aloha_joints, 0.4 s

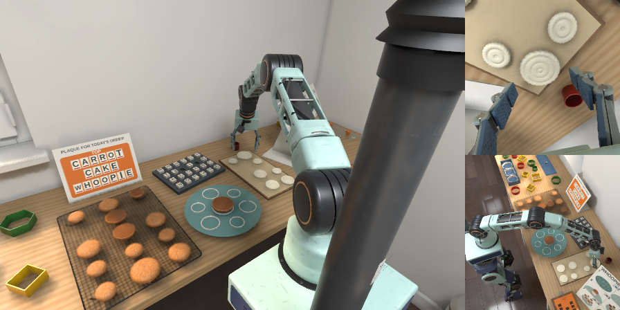R joints 28 63 2 58 -7 44 17, 670 -343 61, 21 -17 -96, 65 76 1, 87. Torso joints 425. Base. Camera -157 360 647, 69 -53 -50, -59 -80 3
[0.485, 1.101, 0.030, 1.012, -0.119, 0.769, 0.305, 0.63, 0.425, 0.000, 0.000, 0.000]

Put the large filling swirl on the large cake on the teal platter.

[0.484, 1.115, 0.028, 1.011, -0.119, 0.754, 0.307, 0.63, 0.425, 0.000, 0.000, 0.000]
